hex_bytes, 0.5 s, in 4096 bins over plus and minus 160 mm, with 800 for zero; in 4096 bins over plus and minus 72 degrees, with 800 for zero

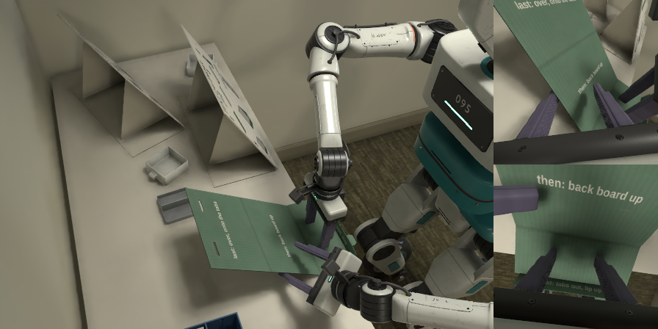R 176 1019 688, -2 100 -1, -35 0 94, 70. L 104 969 573, -53 54 66, 50 -43 75, 64. Camera 1033, 0 74 67, 100 0 0

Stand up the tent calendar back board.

9697FD8058078557DB74388E8587717B48199D1976
